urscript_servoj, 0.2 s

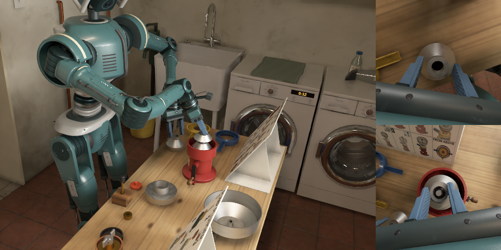R joints 70 8 -89 95 -136 75 64, 467 94 216, 44 23 -87, 46 -89 0, 32. L joints 26 70 -75 127 -147 55 36, 291 242 77, 24 -15 -96, -54 -84 0, 53. Torso joints 497. Base. Camera 840 -1184 914, -29 84 -46, 93 36 7
servoj([1.2202, 0.1380, -1.5605, 1.6598, -2.3807, 1.3116, 1.1100]) # right
rq_move(180) # right
servoj([0.4534, 1.2175, -1.3102, 2.2230, -2.5586, 0.9537, 0.6300]) # left
rq_move(131) # left
set_torso([0.497])
set_base([0.000, 0.000, 0.0000])

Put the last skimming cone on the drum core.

servoj([1.1776, 0.1348, -1.5930, 1.6257, -2.4281, 1.2643, 1.1161]) # right
rq_move(193) # right
servoj([0.4485, 1.2032, -1.3263, 2.1970, -2.5801, 0.9344, 0.6365]) # left
rq_move(138) # left
set_base([0.000, 0.000, 0.0003])
